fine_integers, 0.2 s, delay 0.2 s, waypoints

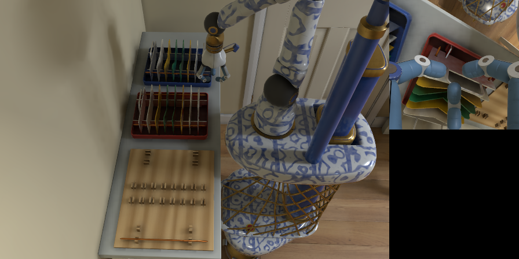R 281 -159 168, 0 -1 -100, 2 100 -1, 23, tips 0 -19 133, 17 10 132, -17 10 133. Base. Camera 295 820 1143, 4 -60 -80, -100 -4 -2
28120,-15946,16781,255,31378,-150,2311,0,-1944,13256,1704,972,13248,-1690,995,13262,0,0,0

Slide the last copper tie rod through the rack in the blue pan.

30347,-5678,16653,169,31296,-25,2358,0,-1981,13269,1673,933,13214,-1623,952,13188,-22,12,0
